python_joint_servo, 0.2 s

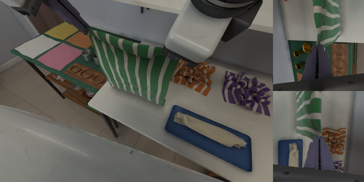R joints 116 16 -76 118 -90 98 24, 388 6 1160, 52 10 -85, 84 -23 49, 3. L joints 97 73 -58 123 97 -95 -46, 431 287 1159, 48 -17 -86, -87 8 -49, 3. Torso joints 377. Base. Head 18 55. Camera 139 22 1335, 55 18 -82, 31 -95 0
right.servo_j([2.020, 0.282, -1.323, 2.052, -1.575, 1.714, 0.420])
right.gripper.move(0.003)
left.servo_j([1.686, 1.279, -1.009, 2.143, 1.691, -1.663, -0.799])
left.gripper.move(0.003)
torso.move(0.377)
base.move(0.000, 0.000, 0.000)
head.move(0.316, 0.958)

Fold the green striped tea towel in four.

right.servo_j([2.026, 0.282, -1.304, 2.038, -1.548, 1.718, 0.413])
right.gripper.move(0.000)
left.servo_j([1.704, 1.264, -1.001, 2.123, 1.716, -1.700, -0.800])
left.gripper.move(0.000)
head.move(0.315, 0.959)
